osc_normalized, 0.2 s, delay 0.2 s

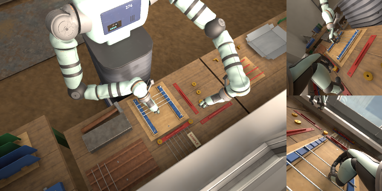R 419 -8 18, 0 23 -97, 100 1 0, 0, tips 15 33 90, 16 43 92, 5 38 52. L 558 204 98, 0 0 -100, 21 98 0, 19, tips 14 -17 91, 14 -61 92, 5 -36 62. Base. Camera 709 -263 1001, -37 22 -90, 52 85 0

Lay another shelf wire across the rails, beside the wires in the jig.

[-0.001, 0.000, -0.010, 0.000, 0.000, 0.000, 1.00, 0.000, 0.000, 0.000, 0.000, 0.000, 0.000, 0.000, 0.000, 0.000, 0.000, 0.000, 0.000, 0.000, 0.000, 0.000, 0.53, 0.000, 0.000, 0.000, 0.000, 0.000, 0.000, 0.000, 0.000, 0.000, 0.000, 0.000, 0.000]
